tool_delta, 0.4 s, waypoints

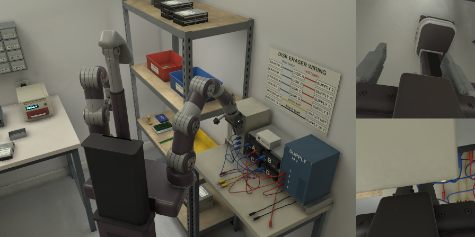R 278 958 1458, 30 94 16, 46 0 -89, 15. L -361 897 1504, 0 100 0, 95 0 -31, 94. Base. Camera 1138, -2 51 86, 100 4 0

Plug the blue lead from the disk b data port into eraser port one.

R513500503500503500485 L500500500500500500500 B500500500
